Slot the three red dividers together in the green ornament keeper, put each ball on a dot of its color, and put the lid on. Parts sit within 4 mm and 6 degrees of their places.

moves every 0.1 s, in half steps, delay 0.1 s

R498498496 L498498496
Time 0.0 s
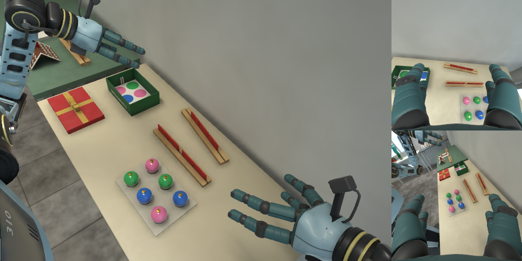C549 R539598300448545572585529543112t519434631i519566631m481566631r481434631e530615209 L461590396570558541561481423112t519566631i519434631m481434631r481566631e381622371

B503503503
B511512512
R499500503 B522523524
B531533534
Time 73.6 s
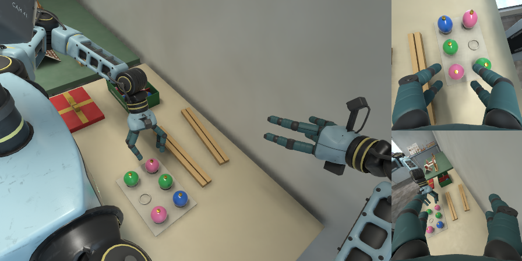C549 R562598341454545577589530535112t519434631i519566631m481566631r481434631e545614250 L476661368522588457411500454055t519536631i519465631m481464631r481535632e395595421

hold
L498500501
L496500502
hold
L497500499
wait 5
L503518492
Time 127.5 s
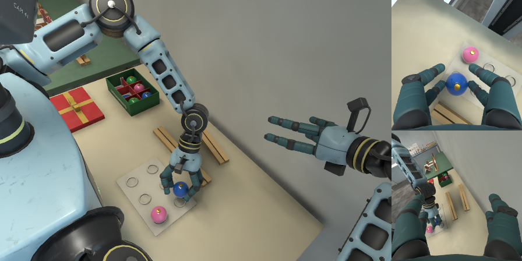C549 R562598341454545577589530535112t519434631i519566631m481566631r481434631e545614250 L502660336486588455405500530041t519529631i519471631m481470631r481530631e457564392

L500458625500530500500
L499478637501536502500
L498490640501540502500
L494498640501542502500e492544529
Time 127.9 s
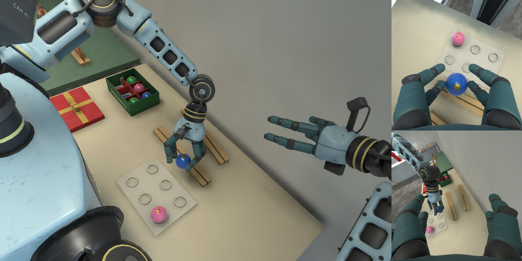C549 R562598341454545577589530535112t519434631i519566631m481566631r481434631e545614250 L502651356479588457410501544041t519529631i519471631m481470631r481530631e451563399

L491500639500542500500r500496499e488558535
L483502640501542502500m500505499e486570538
L477502641503542501500m500505499r500495499e486566534
L468504641503542501500m500505500e489550523
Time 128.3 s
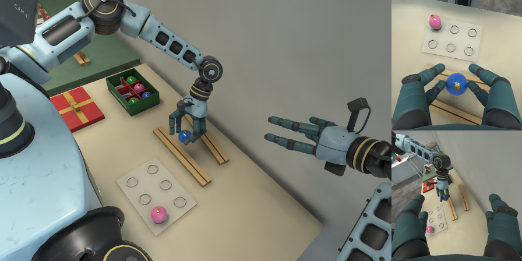C549 R562598341454545577589530535112t519434631i519566631m481566631r481434631e545614250 L502650380469587462423501564041t519529631i519471631m481470631r481530631e448571405

L461504636503540501500e491530513
L450502632503542501500r500495500
L441502628503542501500
L428500621501542502500
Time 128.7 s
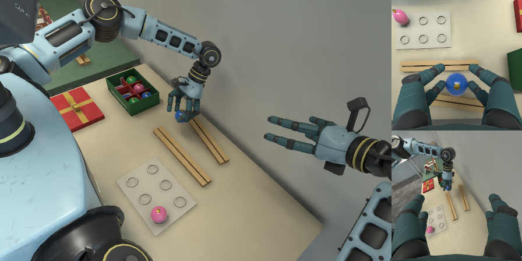C549 R562598341454545577589530535112t519434631i519566631m481566631r481434631e545614250 L496651404462588471441501581041t519529631i519471631m481471632r481529631e445577409

L417502615501542502500m500505499
L405500606501542502500e442504531
L395502595503542501500r500494499
L386500584503542501500m500506499
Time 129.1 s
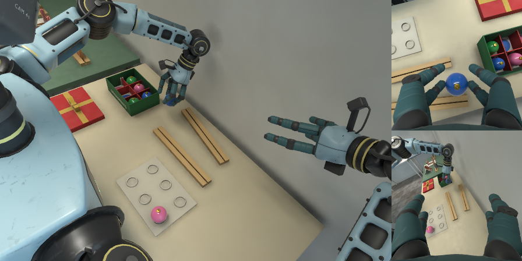C549 R562598341454545577589530535112t519434631i519566631m481566631r481434631e545614250 L484651424456588481462501593041t519529631i519471631m481471632r481530632e438578413

L378500574501544502500e403500533
L373500568501544502500
L374502565501542502500
L377506562501538502500m500506498e391514514
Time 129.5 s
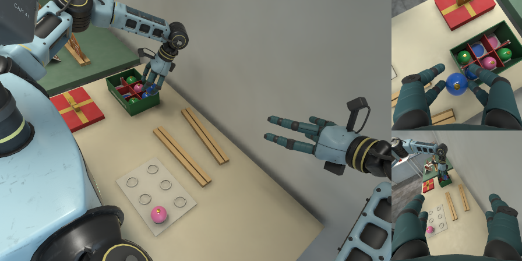C549 R562598341454545577589530535112t519434631i519566631m481566631r481434631e545614250 L465651438453588493486500599041t519529631i519471631m481471632r481529631e421577419

L382508559501532502500r500494498
L394514553501524502500
L411516542501516502500e430526499
L436522530r500493499e454526498
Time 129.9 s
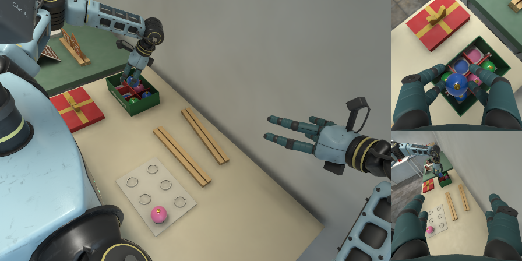C549 R562598342454545577589530535112t519434631i519566631m481566631r481434631e545614250 L445652449453588503506500600041t519529631i519471631m481471631r481529631e403579421

L458524519m500506499e475520499
L478518509e491512500
hold
hold
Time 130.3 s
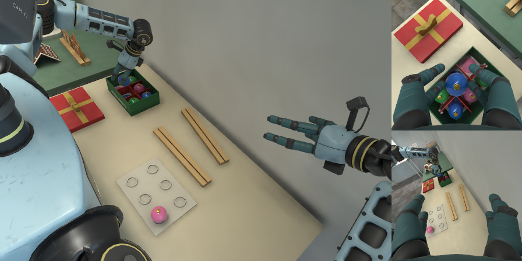C549 R562598342454545577589530535112t519434631i519566631m481566631r481434631e545614250 L436656454452588504509500600041t519529631i519471631m481471631r481529631e396582421

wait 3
Lr500493499
hold
Lm500507500
hold
hold
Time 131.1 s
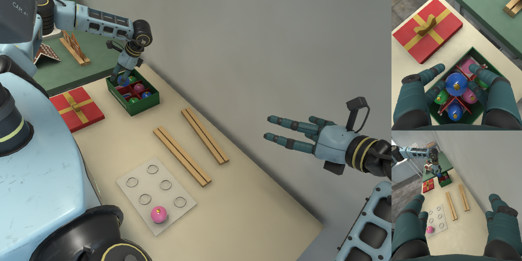C549 R562598342454545577589530535112t519434631i519566631m481566631r481434631e545614250 L436656454452588505510500600041t519529631i519471631m481471631r481529631e396583421

Lm500507499r500493499
hold
L501498497
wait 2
Lm500507498r500492499
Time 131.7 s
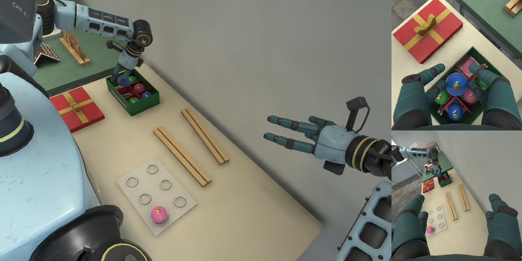C549 R562598342454545577589530535112t519434631i519566631m481566631r481434631e545614250 L436656454452588505510500600041t519529631i519471631m481471632r481529631e396583421

hold
hold
Lm500508498
hold
hold
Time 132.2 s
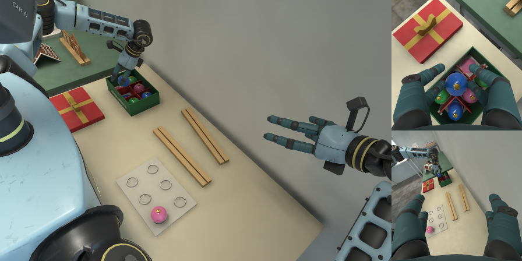C549 R562598342454545577589530535112t519434631i519566631m481566631r481434631e545614250 L436656454452588505510500600041t519529631i519471631m481471631r481529631e397583421

L498516496499500498500
L497534495
L497552495r500492498
L496558497e511530504
L496552497
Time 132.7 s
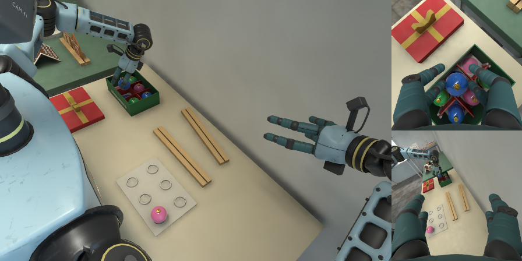C549 R562598342454545577589530535112t519434631i519566631m481566631r481434631e545614250 L436661453452588504510500600041t519529631i519471631m481471631r481529631e397584421

L496542497
L498524496
hold
L499502498
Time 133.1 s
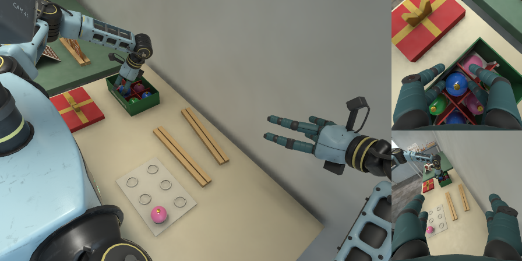C549 R562598342454545577589530535112t519434631i519566631m481566631r481434631e545614250 L436669453452588504509501600041t519529631i519471631m481471631r481529631e399588422

hold
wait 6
Lt500507500i500493500m500501499r500499499
Lm500500499r500501499
Lm500499499r500502499
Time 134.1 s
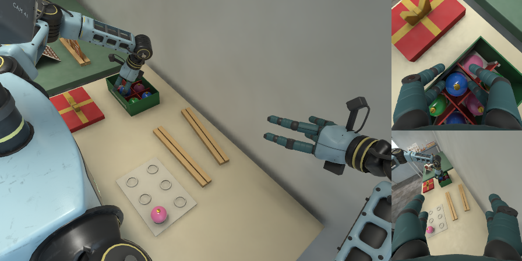C549 R562598342454545577589530535112t519434631i519566631m481566631r481434631e545614250 L436669453453588504509500600043t519530631i519470631m481471631r481529631e399588422

Lm500498500r500502500
Lm500497500r500502500
Lm500496500r500504500
L501498497m500496500
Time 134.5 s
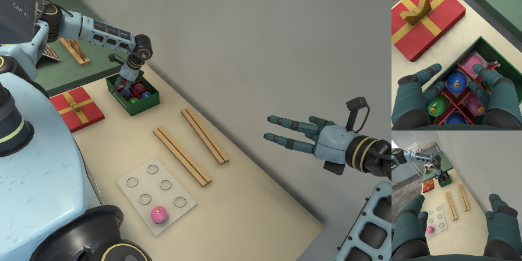C549 R562598342454545577589530535112t519434631i519566631m481566631r481434631e545614250 L436669453453588504509500600055t519536631i519465631m481469630r481531630e399588422

L502494499m500497501r500503501
L504490498
L505486497
L507480496
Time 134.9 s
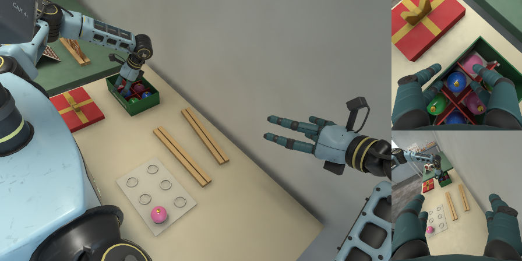C549 R562598342454545577589530535112t519434631i519566631m481566631r481434631e545614250 L436669453452588504509500600055t519536631i519465631m481465631r481535631e399588422

L508474498
L506476499
L504484498
hold
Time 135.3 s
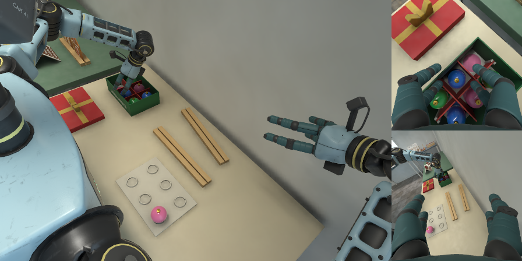C549 R562598342454545577589530535112t519434631i519566631m481566631r481434631e545614250 L438665453453588504510500600055t519536631i519465631m481465631r481535631e399587422

hold
hold
L507482496
L519468493r500501500
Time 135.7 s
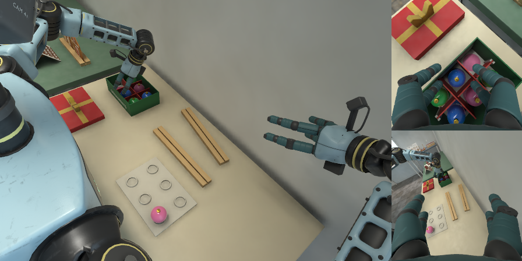C549 R562598342454545577589530535112t519434631i519566631m481566631r481434631e545614250 L438664453453588504510500600055t519536631i519465631m481465631r481535631e399587422

L544460485499504498500
L567464478499508498500
L581472475500520500500
L585482473500532500500
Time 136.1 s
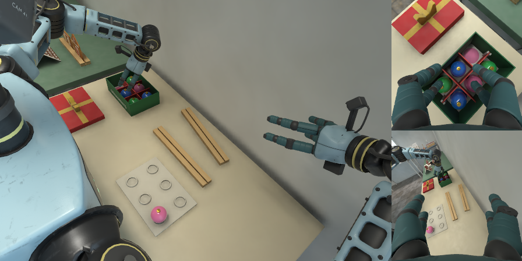C549 R562598342454546577589530535112t519434631i519566631m481566631r481434631e545614250 L446658451453588505512500599055t519536631i519465631m481465631r481536631e402585422

L576490473500542500500
L565494474499546498500
L554496478499546498500
L547498481499546498500e530488496
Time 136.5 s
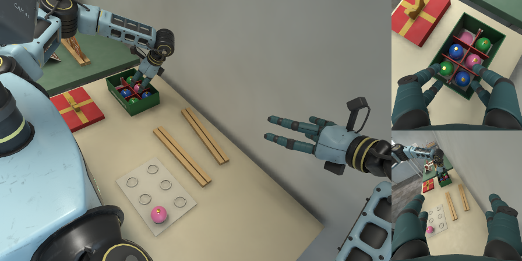C549 R562598342454545577589530535112t519434631i519566631m481566631r481434631e545614250 L459656447456588516536501593055t519536631i519465631m481465631r481536631e412584422

L544498485501546497500
L544498485499546498500
L543498483499548498500
L543500483499548498500
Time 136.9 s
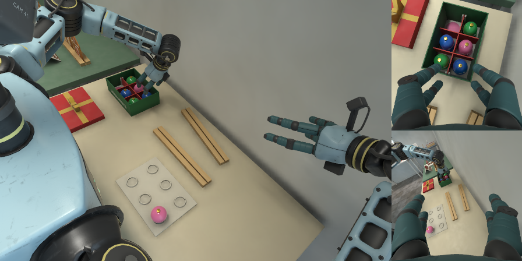C549 R562598342454545577589530535112t519434631i519566631m481566631r481434631e545614250 L468656444462588528560501580055t519536631i519465631m481465631r481536631e416582421

L540500482499548498500m500499500
L540500482499546498500
L540498482499546498500
L542498481499548498500
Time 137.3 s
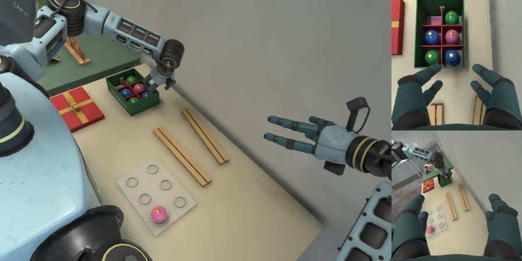C549 R562598341454545577589530535112t519434631i519566631m481566631r481434631e545614250 L475656441472589536580501560055t519536631i519465631m481464631r481536631e418581421

L542498481499548498500
L541498479499548498500
L538498479499546498500
L538500477499546498500
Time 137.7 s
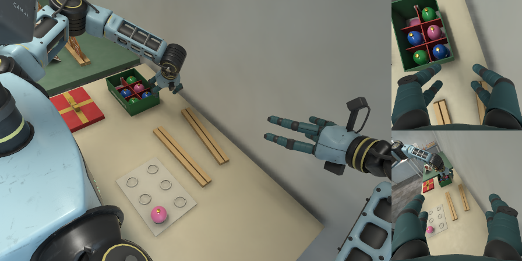C549 R562598341454545577589530535112t519434631i519566631m481566631r481434631e545614250 L483656438484589542594500535055t519536631i519465631m481464631r481536631e420581420

L538500477500546500500
L537500475500548500500
L536498473499548498500e505490497
L536498473499548498500e505492497
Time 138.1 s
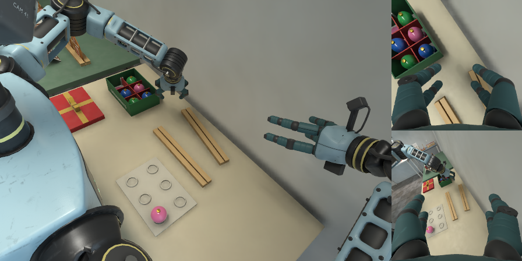C549 R562598341454545577589530535112t519434631i519566631m481566631r481434631e545614250 L490656434496589545600501507055t519536631i519465631m481464631r481536631e421581420

L535498471497546499500
L532500470498546501500
L531500469498548501500
L531500469499548498500
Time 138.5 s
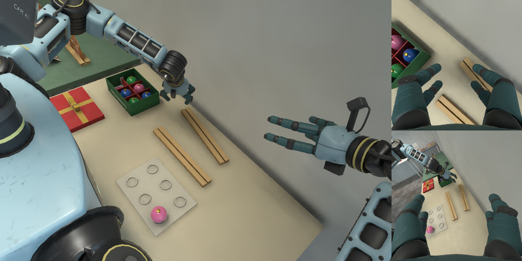C549 R562598341454545577589530535112t519434631i519566631m481566631r481434631e545614250 L497656429509590544598501479055t519536631i519465631m481464631r481536631e421579420

L529498468499548498500
L527498464499546498500
L524498463498546501500
L523498462498546501500
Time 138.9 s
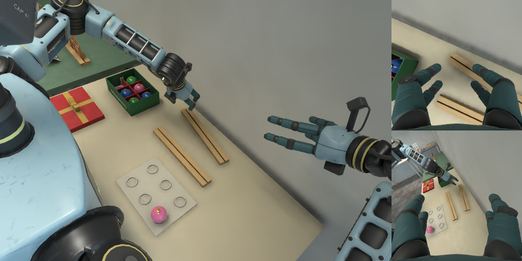C549 R562598341454545577589530535112t519434631i519566631m481566631r481434631e545614250 L502656423521590539588501453055t519536631i519465631m481464631r481536631e421579420

L522500460498548501500
L520500459499548498500
L517500458499548498500e502498499
L514498457497548499500e502496499
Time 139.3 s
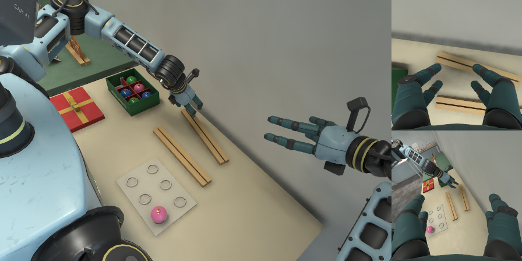C549 R562598341454545577589530535112t519434631i519566631m481566631r481434631e545614250 L506656416530590531571501430055t519536631i519465631m481464631r481536631e421580420

L513498458498546501500
L512498456498546501500
L509500455500546500500
L506498454500548500500
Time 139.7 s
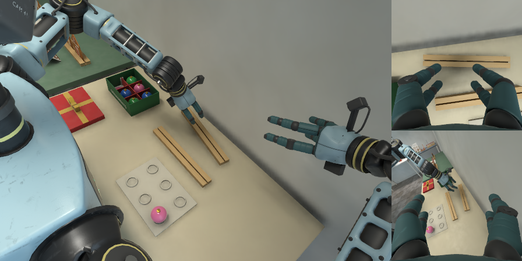C549 R562598341454545577589530535112t519434631i519566631m481566631r481434631e545613250 L509656409537590521549501413055t519536631i519465631m481464631r481536631e421579420

L504498455500548500500
L503498456498546501500
L500500469497532499500
hold
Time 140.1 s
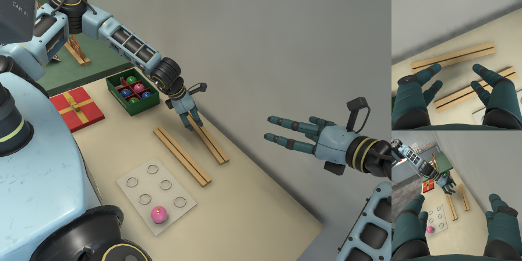C549 R562598341454545577589530535112t519434631i519566631m481566631r481434631e545613250 L510656401541591510523501403055t519536631i519465631m481464631r481536631e420579420

hold
L497498499500500500500
hold
hold
L499500485500516500500
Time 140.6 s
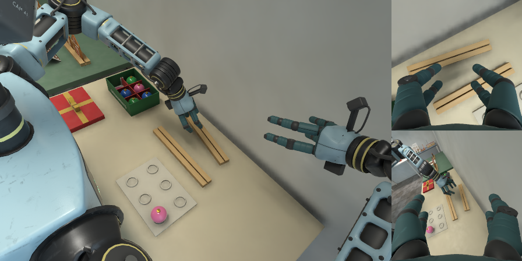C549 R562598341454545577589530535112t519434631i519566631m481566631r481434631e545613250 L510656400542591508519500402055t519536631i519465631m481464631r481536631e420579420

L498500470500532500500
L496500457500544500500
L495498453500546500500e504496498
L495498453500546500500
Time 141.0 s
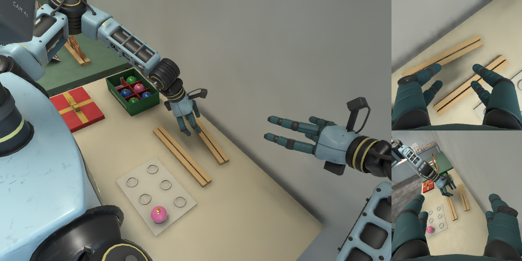C549 R562598341454545577589530535112t519434631i519566631m481566631r481434631e545613250 L510656395542591501501500400055t519536631i519465631m481464631r481536631e420580420

L493498454500546500500
L491500455499548503500
L490500453499548503500
L488500454498548501500
